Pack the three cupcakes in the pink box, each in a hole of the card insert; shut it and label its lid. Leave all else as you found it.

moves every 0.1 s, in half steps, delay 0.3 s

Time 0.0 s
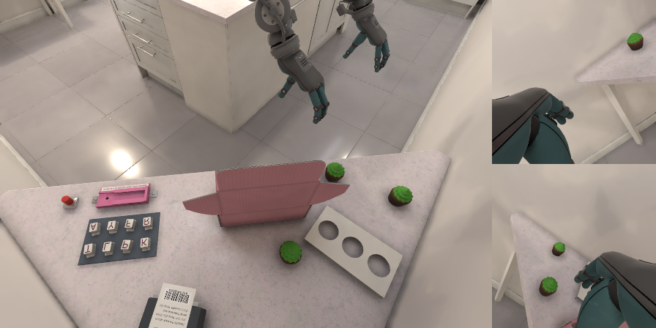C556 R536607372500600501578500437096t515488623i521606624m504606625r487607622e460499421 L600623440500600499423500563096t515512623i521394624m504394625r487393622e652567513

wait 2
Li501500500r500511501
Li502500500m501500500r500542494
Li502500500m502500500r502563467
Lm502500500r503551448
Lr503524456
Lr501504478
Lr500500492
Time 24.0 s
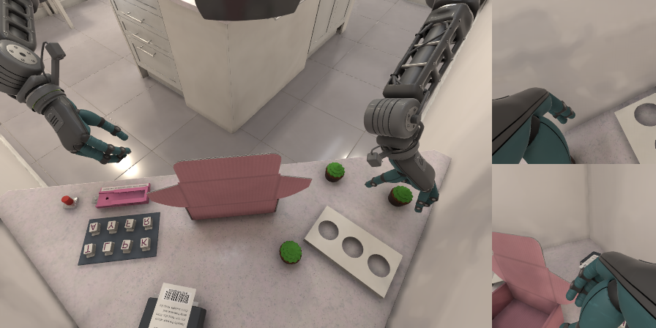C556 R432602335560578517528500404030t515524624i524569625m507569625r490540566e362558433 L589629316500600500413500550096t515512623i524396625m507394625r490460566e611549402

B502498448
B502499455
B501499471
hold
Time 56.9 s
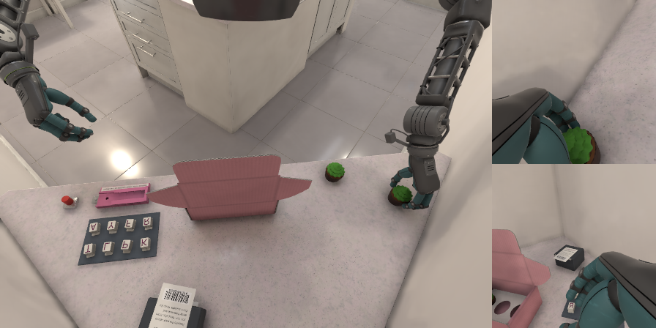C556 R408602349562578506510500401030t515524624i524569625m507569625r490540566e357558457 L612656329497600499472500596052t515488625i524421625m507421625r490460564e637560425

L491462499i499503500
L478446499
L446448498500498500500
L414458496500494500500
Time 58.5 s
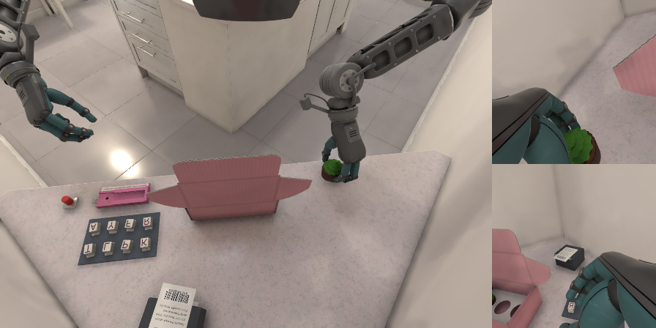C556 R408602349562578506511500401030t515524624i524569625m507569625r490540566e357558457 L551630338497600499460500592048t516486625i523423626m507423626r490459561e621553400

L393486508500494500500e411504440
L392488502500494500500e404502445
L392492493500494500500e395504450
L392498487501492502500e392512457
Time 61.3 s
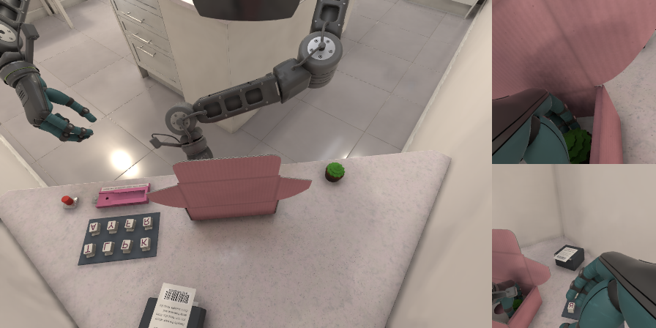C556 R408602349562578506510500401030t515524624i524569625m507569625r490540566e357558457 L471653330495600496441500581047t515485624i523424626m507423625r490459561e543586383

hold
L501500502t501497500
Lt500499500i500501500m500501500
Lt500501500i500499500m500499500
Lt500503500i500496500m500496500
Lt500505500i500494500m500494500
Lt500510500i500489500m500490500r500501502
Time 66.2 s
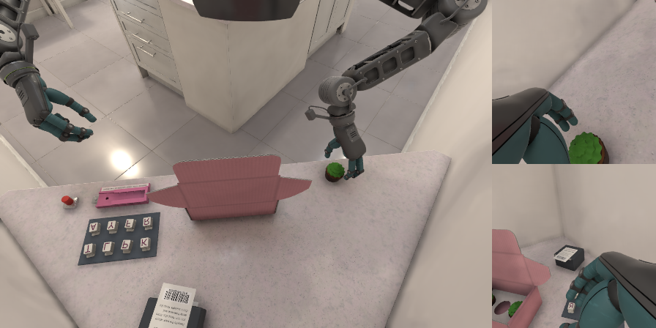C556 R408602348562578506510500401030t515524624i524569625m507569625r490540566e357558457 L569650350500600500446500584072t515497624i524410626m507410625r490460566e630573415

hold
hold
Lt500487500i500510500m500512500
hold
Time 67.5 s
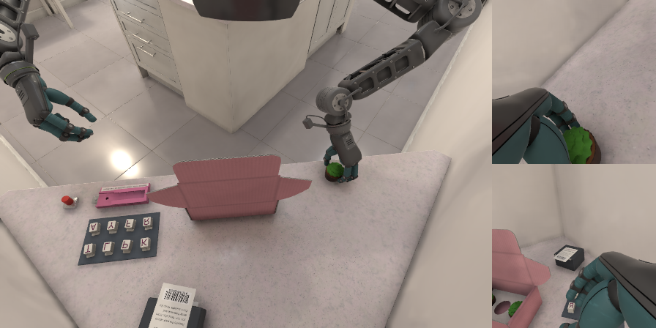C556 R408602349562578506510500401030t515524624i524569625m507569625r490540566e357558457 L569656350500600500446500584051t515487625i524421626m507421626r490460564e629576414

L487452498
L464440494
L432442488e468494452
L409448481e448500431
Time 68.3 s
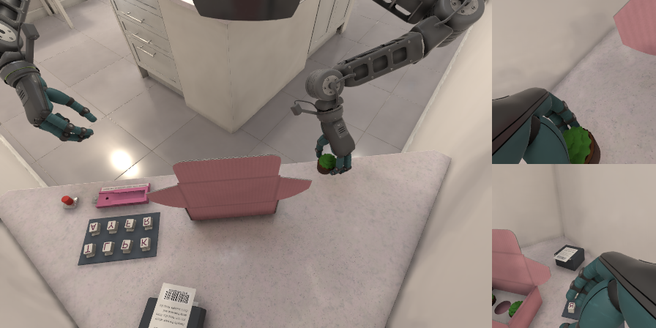C556 R408602349562578506510500401030t515524624i524569625m507569625r490540566e357558457 L556641348500600500446500584049t515486624i524422625m506422625r490459561e624574406

L399460483
L397468483t500496500i500502500m501504500r500500499e411498446
L395476484e404496451
L394490482e401504460
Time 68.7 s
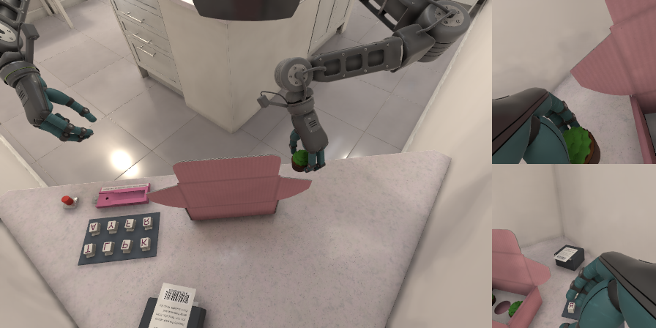C556 R408602348562578506511500401030t515524624i524569625m507569625r490540566e357558457 L535631344500600500446500584048t515485624i524422625m506422625r490459561e608574392

L395506478e400508469
L400526474e399512478
L408542469e405520489
L428548470e420520496
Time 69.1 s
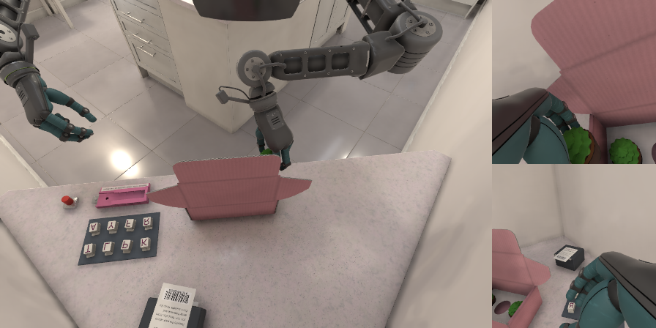C556 R408602348562578506511500401030t515524624i524569625m507569625r490540566e357558457 L512626340500600500446500584048t515485624i524423625m507423626r490459560e587575381

L452542477e445514500
L473528484
hold
L499502498
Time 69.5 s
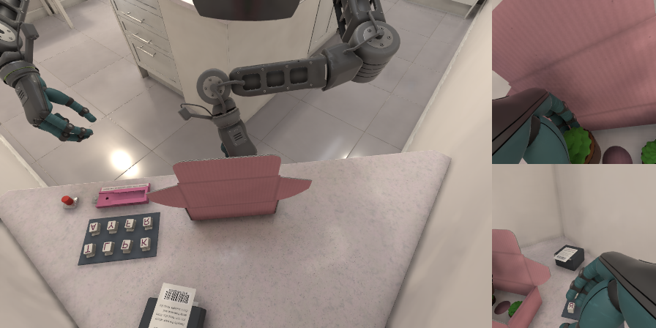C556 R408602349562578506511500401030t515524624i524569625m507569625r490540566e357558457 L492633334500600500445500584047t515485624i524423625m507423626r490459560e567578378

hold
hold
L499520498
L501542497
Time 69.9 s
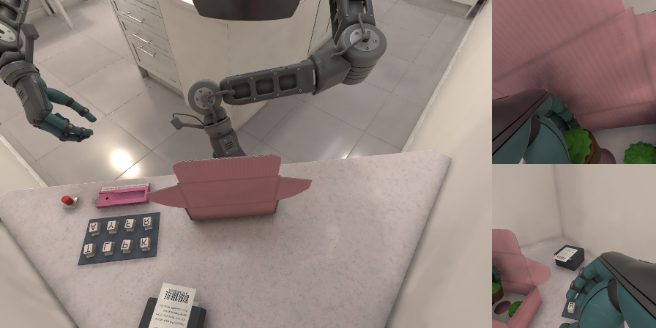C556 R408602349562578506511500401030t515524624i524569625m507569625r490540566e357558457 L489637332500600500446500584047t515485624i524423625m507423626r490459560e563579379

L502558499
L502558499
L500548500502500499500
L500536500
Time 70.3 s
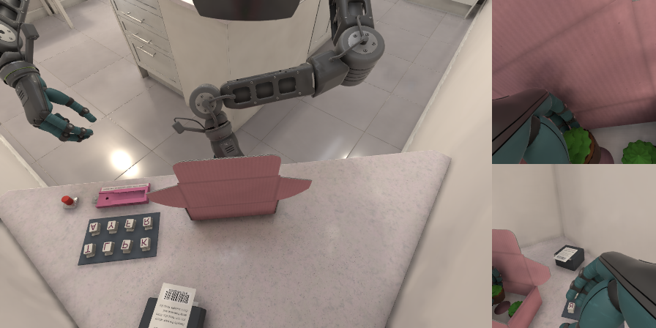C556 R408602348562578506510500401030t515524624i524569625m507569625r490540566e357558457 L489641332500600500446500584047t515485624i524423625m507423626r490459560e562581379

L501526497e494502500
L502520495e496502499
L501510496
hold
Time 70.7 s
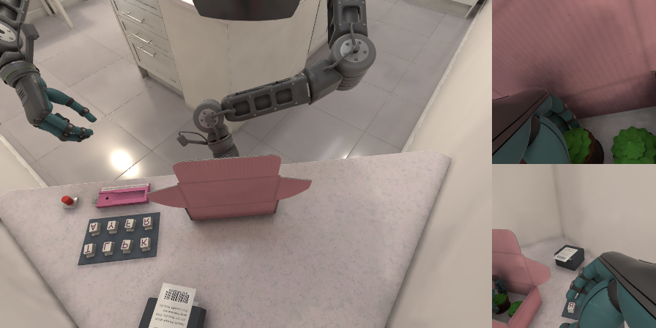C556 R408602349562578506510500401030t515524624i524569625m507569625r490540566e357558457 L489652332500600501446499584047t515485624i524423625m507423626r490459560e561586381

hold
hold
Lt501495500i499502500m499503499
L502500499
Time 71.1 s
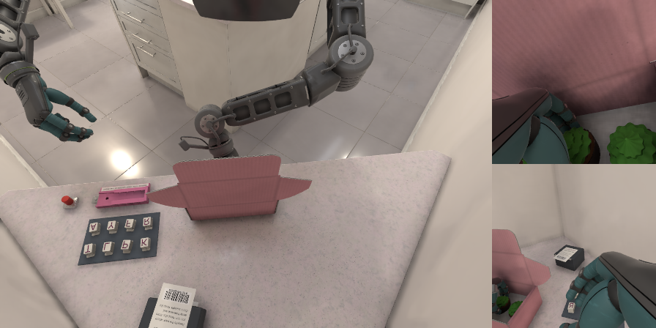C556 R408602349562578506510500401030t515524624i524569625m507569625r490540566e357558457 L489655331500600501446499584047t515485624i524423625m507423626r490459560e560587381

hold
L500498500
L498498501
L496500499
hold
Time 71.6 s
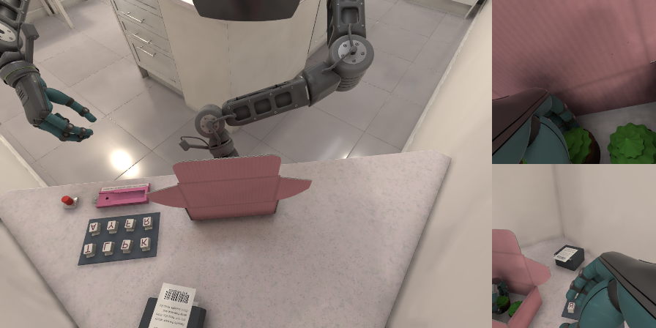C556 R408602349562578506510500401030t515524624i524569625m507569625r490540566e357558457 L490655331500600501446499584046t516485624i523423626m506424625r490459560e560587381

hold
Lt499495499m501503499
hold
hold
hold
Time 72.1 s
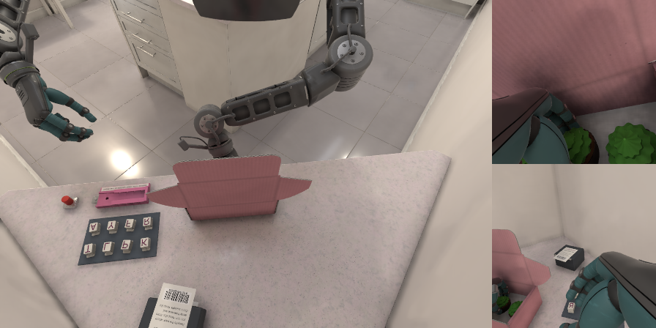C556 R408602349562578506510500401030t515524624i524569625m507569625r490540566e357558457 L489655331500600501446499584046t516484624i523423626m506424625r490459560e560587381

L503498501
hold
hold
L497500499
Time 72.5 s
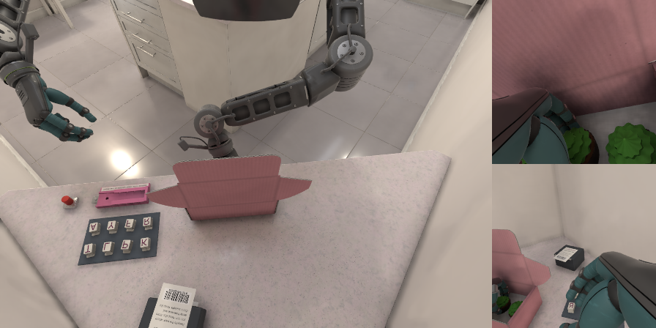C556 R408602349562578506510500401030t515524624i524569625m507569625r490540566e357558457 L489655331500600501446499584045t515484624i523423626m507424625r490459560e560587381

hold
L497500499
L497500499
L498500501
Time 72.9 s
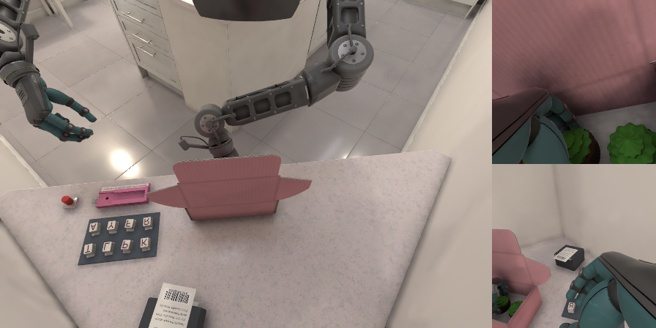C556 R408602349562578506510500401030t515524624i524569625m507569625r490540566e357558457 L489654331500600501446499584045t515484624i523423626m507424625r490459560e560587381

hold
hold
hold
L502500499
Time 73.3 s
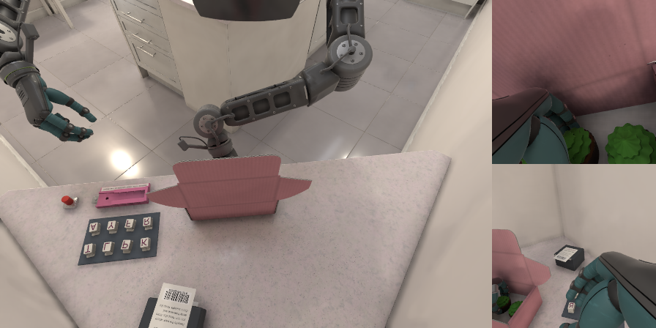C556 R408602349562578506510500401030t515524624i524569625m507569625r490540566e357558457 L489654331500600501446499584045t515484624i523423626m507424625r490459560e559587381

L504500501
L504502501
L502504499
L500506500
L500504500
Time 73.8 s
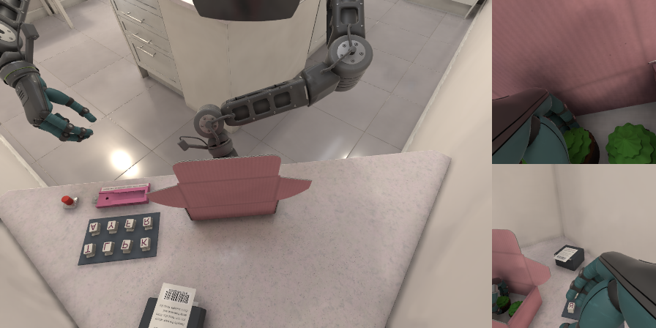C556 R408602349562578506510500401030t515524624i524569625m507569625r490540566e357558457 L489654331500600501446499584045t515484624i523423626m507424625r490459560e560587381

L500504500
hold
L500502500
hold
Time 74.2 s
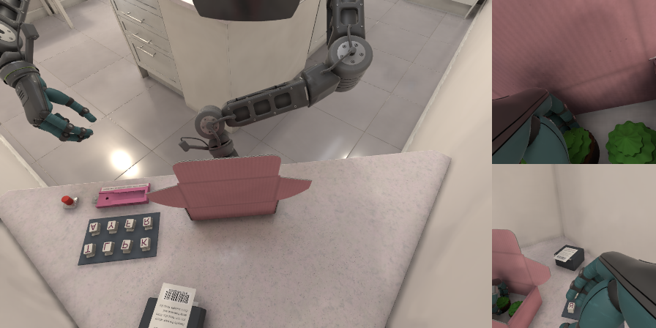C556 R408602349562578506510500401030t515524624i524569625m507569625r490540566e357558457 L489656331500600501446499584045t515484624i523423626m507424625r490459560e560587381

hold
Lt500498500i501501500m500501500
Lt500499500i500499500m500500501
Lt500502500i500498500m500498500
Lt500504500i500495500m500496500
Lt500510500i500488500m500489500r500500501
Li500487500m500490500r500501503
Lt500505500i500488499m499492499r500501504
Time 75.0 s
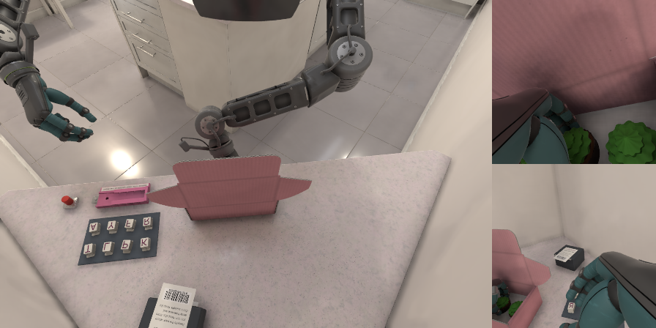C556 R408602349562578506510500401030t515524624i524569625m507569625r490540566e357558457 L489656331500600501446500584047t514485624i523423625m507423626r490459560e560587382

Li501493499m499495500r500501504
Lt501500500i501501500m499496500
Li500504500r500500502
hold
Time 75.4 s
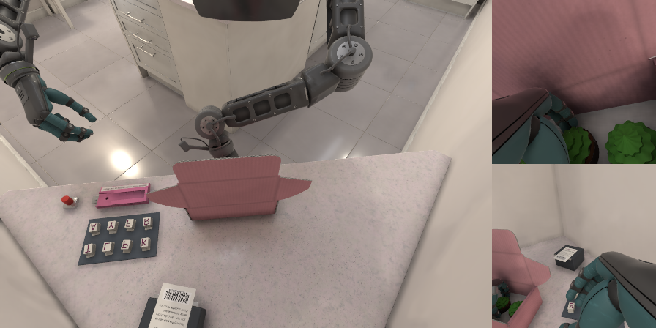C556 R408602349562578506510500401030t515524624i524569625m507569625r490540566e357558457 L489656331500600501446500584067t514494624i523410625m507413625r490460563e560587382

Li500502500
hold
Lm501500501
hold
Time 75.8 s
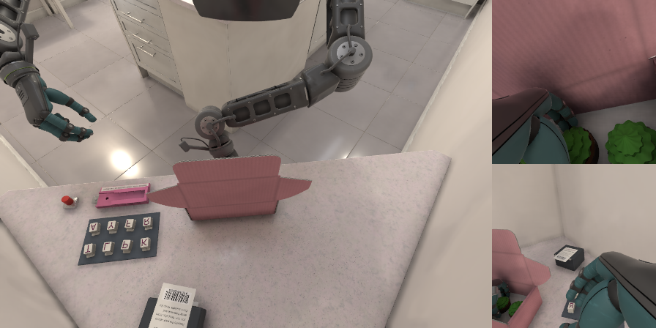C556 R408602349562578506510500401030t515524624i524569625m507569625r490540566e357558457 L489656331500600501446500584067t515494624i524412625m506411625r490460566e560587382

L501492502
L499474504m500500501
L499446504m500501500
L499418504m500502499e514462486
L505410513498512501500e531456485
L513420525496530501500e560456490
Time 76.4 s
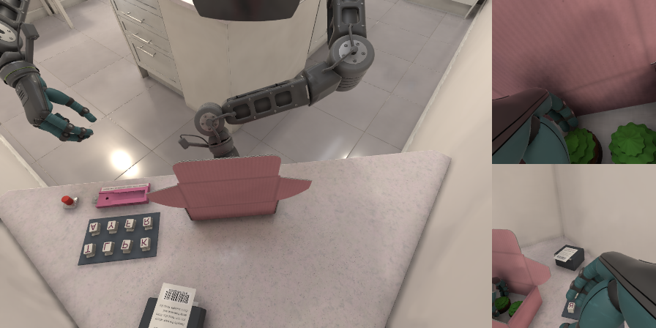C556 R408602349562578506510500401030t515524624i524569625m507569625r490540566e357558457 L489652332500600501446500584067t515494624i524412625m506411626r490460566e560587381

L526444533494548502500
L533464535492558503500
L535476532491562505500
L535480526491564505500
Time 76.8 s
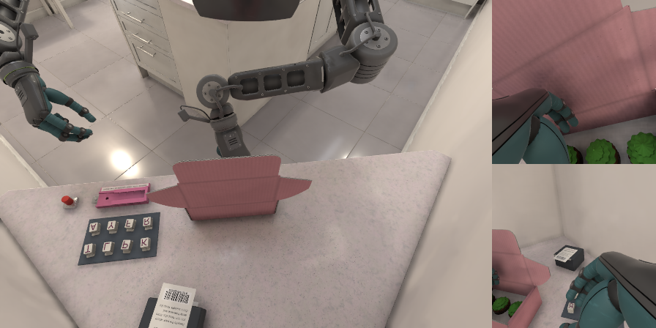C556 R408602348562578506510500401030t515524624i524569625m507569625r490540566e357558457 L491634335499600498459501591066t515494624i524412625m507413625r490460566e568578379

L538480518491564505500e606472535
L541478513491562505500e604468542
L541476509493562505500e598468548
L542478506493564505500e589470554
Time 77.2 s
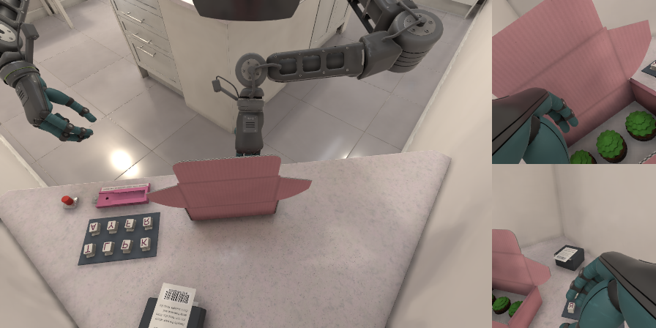C556 R408602349562578506510500401030t515524624i524569625m507569625r490540566e357558457 L499629342495600492504508600066t515494624i524412625m507413625r490460566e590573382

L542478504493564505500e581466554
L544478504491564505500e567464553
L539478501492558507500e551458543
L532482501493550505500e531452527
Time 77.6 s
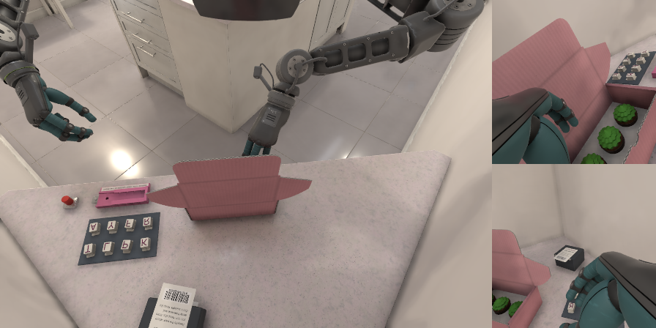C556 R408602348562578506510500401030t515524624i524569625m507569625r490540566e357558457 L507624343488599490548514586066t515494624i524412625m507413625r490460566e610567392

L528484501495544504500
L525484500495540504500
L525486500495538504500
L524486502494538502500e512526517
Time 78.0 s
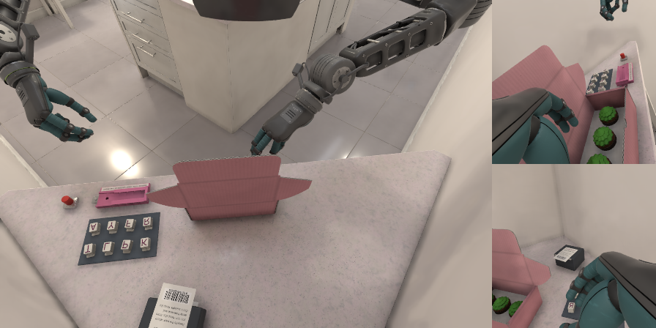C556 R408602349562578506510500401030t515524624i524569625m507569625r490540566e357558457 L515620344481598491578521559066t515494624i524412625m507413625r490460566e622558401

L523486500494538502500e512540515
L522490501496536501500e508536512
L518490502497530503500e501520504
L509494501e501508502
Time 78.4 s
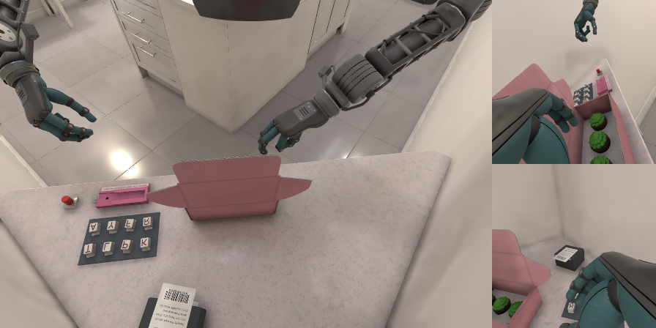C556 R408602349562578506510500401030t515524624i524569625m507569625r490540566e357558457 L520617344477597493591524535066t515494624i524412625m507413625r490460566e625557405

hold
L500500500
hold
R503500497 L501500497498504501500t500492500i500508500m500507500
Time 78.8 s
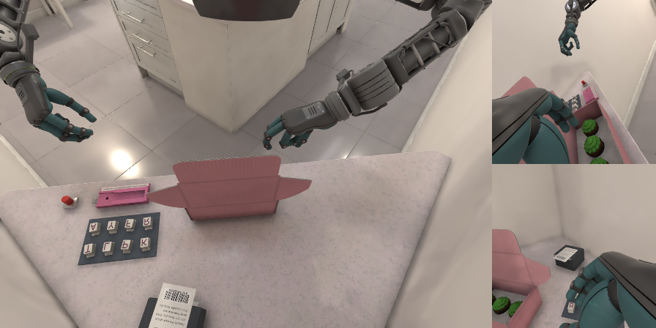C556 R408602349562578506510500401030t515524624i524569625m507569625r490540566e357558457 L523615345474596495595526519066t515494624i524412625m507413625r490460566e626562406

R512502485 L506500494490512501500t500487500i500513500m500512500
R523506469 L515500488482520502500t500487500i500513500m500512500
R540510450 L526498483472532504500t500489500i500511500m500512500
R553514435500502500500 L534498475463544504500t500493500i500505500m500505500
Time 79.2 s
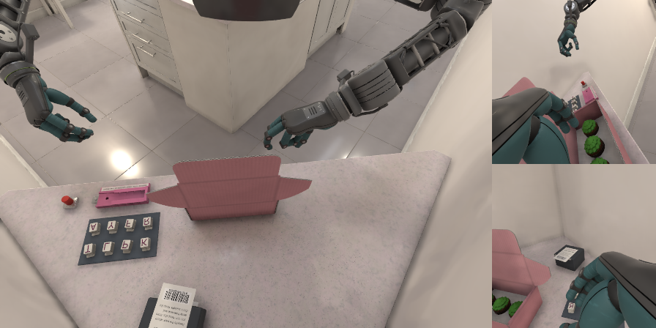C556 R409602348562578506510500401030t515524624i524569625m507569625r490540566e357559457 L523615344474596494595527516059t515490624i524417625m507416625r490460566e626562406

R560516428501502502500 L535498473460548506500t500498500i500504500m500504500
R561514426 L534500471458548506500t500498500
R561516426 L534500471458548506500m500502500r500500499e491514493
R559516426 L536500470458548506500t500497500i500502500m500502500r500500497
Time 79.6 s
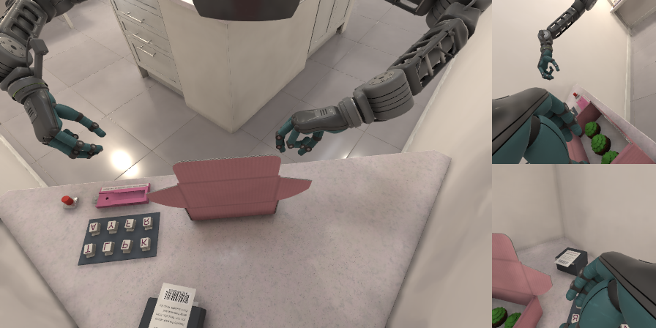C556 R418605337562578506510500400030t515524624i524569625m507569625r490540566e360573447 L529614339468593481594530485033t515477624i524429625m507429625r490460566e626566407

R557514427498502501500 L538500470458548506500t500499500i500501500m500501500r500500499
R553514435 L536502470458548506500t500497500i500502500m500502500r500500499
R540510450501502502500 L534500471457548504500t499500500i500499500m500499500r500500502
R525506468 L532500472461544503500
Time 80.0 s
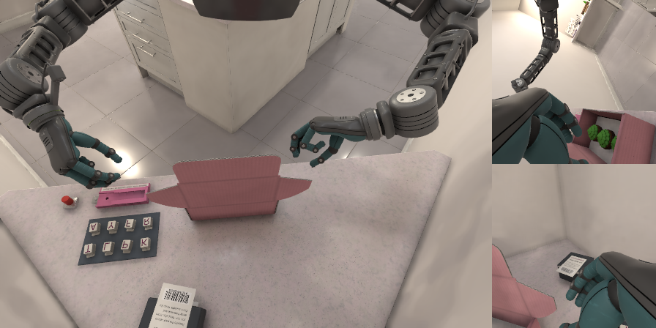C556 R430608321562578506510500400030t515524624i524569625m507569625r490540566e370585429 L536614333454582467580523445029t515476624i524432625m507431625r490460564e625570406

R511502483 L526500476470534504500t500501500
L516502486480524503500t500501500e489494487
L508502493489512500500e495492493
L503500497496504499500
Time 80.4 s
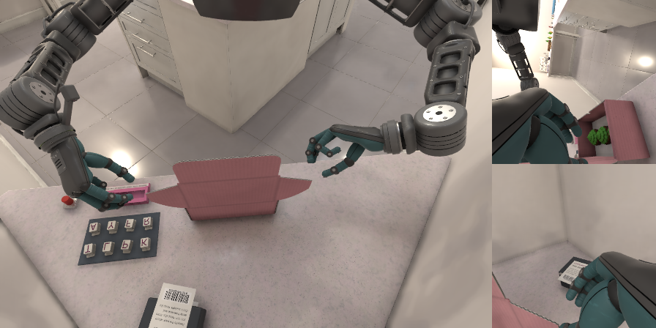C556 R438610311561579506509501400030t515524624i524569625m507569625r490540566e378588417 L543613326439570463556505417029t515475624i524431625m507431625r490460566e621573403

hold
hold
R513516506 L487512494
R527532512 L474526486
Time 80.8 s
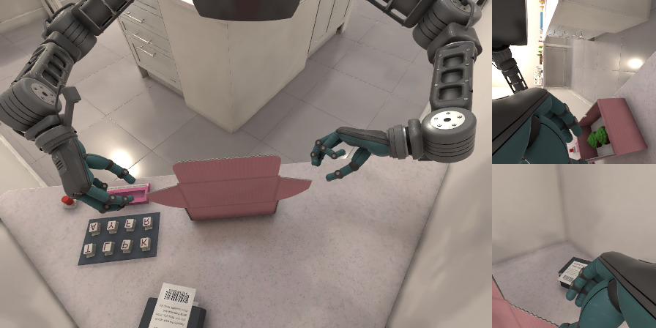C556 R438610311561579506509500400030t515524624i524569625m507569625r490540566e379589417 L544613325435567463549499413030t515476624i524431625m507430625r490460566e619573401

R536542513e503512508 L466536482
R536542511 L466536482
R530538506 L469530483
R525532504 L476524487
